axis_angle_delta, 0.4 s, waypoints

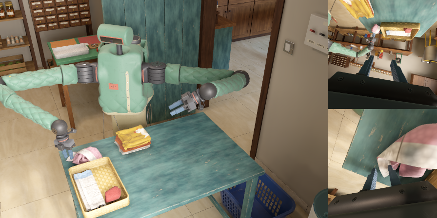R 581 -268 15, 4 10 -99, 35 93 10, 31. L 627 338 371, 11 -87 -47, 99 12 0, 48. Base. Camera 2047 321 1282, -84 -2 -54, -1 100 -1

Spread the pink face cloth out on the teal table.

right position: 0.1 0.3 -0.2; rotation: 0.00 -0.03 -1.00 0.3; gripper: 2.4
left position: -0.1 0.1 0.0; rotation: 0.90 0.34 0.27 0.4; gripper: 4.7
base: 0.0 0.0 0.0
